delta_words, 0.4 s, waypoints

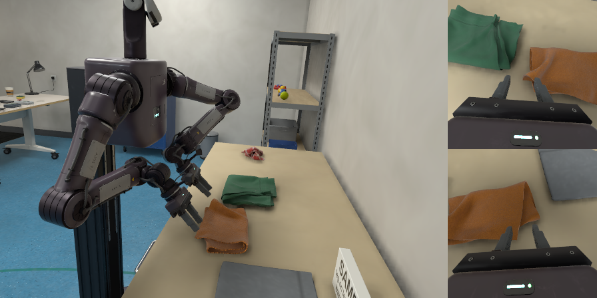R -57 545 907, 64 76 -9, -14 0 -99, 42. L -32 539 1157, 72 69 -2, -2 0 -100, 51. Base. Camera 1417, 2 29 96, 100 -6 0

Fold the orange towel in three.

R left 5 down 36 away 33 tipaway 0 L right 16 down 21 near 21 cw 6 tipleft 3 open 4
